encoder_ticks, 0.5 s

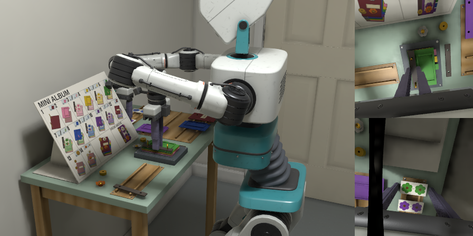R joints 85 19 -86 47 85 -88 -57, 624 -204 12, 0 0 -100, 100 -9 1, 92. L joints 108 14 -110 109 -77 70 -95, 361 13 41, 0 0 -100, -9 -100 0, 17. Torso joints 296. Base. Camera -188 1409 728, 30 -88 -36, -95 -32 0
3013,2269,1067,2586,3012,1046,1398,92,3277,2205,800,3289,1166,2849,967,17,296,0,0,2048

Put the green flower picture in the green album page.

3014,2269,1068,2588,3012,1044,1399,76,3278,2205,802,3289,1168,2851,966,32,296,0,0,2048
